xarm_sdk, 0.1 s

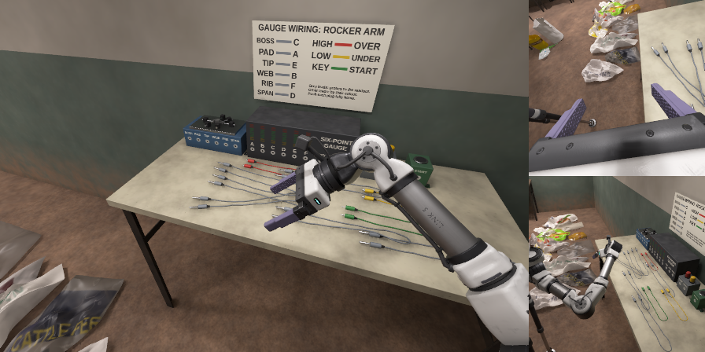R 644 120 1004, -15 76 -63, 98 17 -3, 110. Base. Head 17 37. Camera 253 25 1382, 77 23 -60, 29 -96 0
arm.set_servo_cartesian([644.3, 120.1, 1003.8, -177.0, -50.5, 97.5])
arm.set_gripper_position(850)
base.move(0.0, 0.0, 0.0)
head.move(16.7, 36.6)

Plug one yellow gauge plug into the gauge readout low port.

arm.set_servo_cartesian([660.3, 74.8, 979.2, -177.8, -48.1, 91.7])
